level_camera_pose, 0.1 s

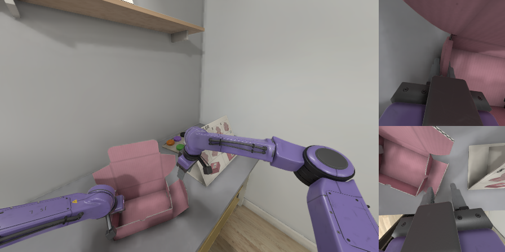R -22 424 419, -23 95 20, 60 -3 80, 43. L -312 563 340, -15 90 41, 94 0 35, 13. Base. Camera 1389, 0 43 91, 100 0 0
R494606355477595520560497580043 L422641335485590541594500535013 B500500500

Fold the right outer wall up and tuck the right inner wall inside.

R497606357471593522572506569040 L422642335484589543594500535008
